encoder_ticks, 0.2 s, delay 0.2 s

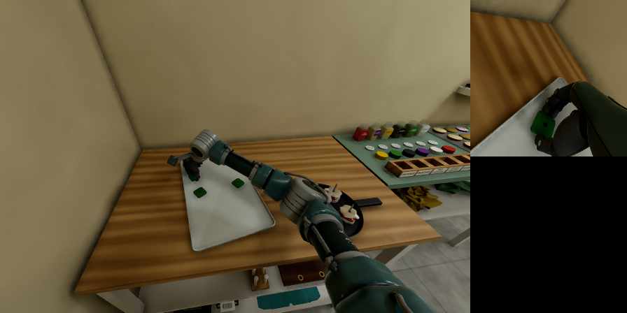R joints 67 19 -61 74 48 -69 23, 684 12 879, -1 -1 -100, 91 41 -1, 34, tips 15 23 124, 23 72 125, 6 71 125, -9 40 62, -21 39 56. Torso joints 638. Base. Head -14 37. Camera 139 -24 1373, 77 -19 -61, -25 -97 0
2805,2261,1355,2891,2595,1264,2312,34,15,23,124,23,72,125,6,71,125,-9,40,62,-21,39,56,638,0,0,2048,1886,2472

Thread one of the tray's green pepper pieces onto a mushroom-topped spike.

2829,2285,1370,2933,2618,1221,2317,19,16,30,123,23,69,125,6,69,124,-9,40,60,-21,40,53,637,0,0,2048,1887,2472
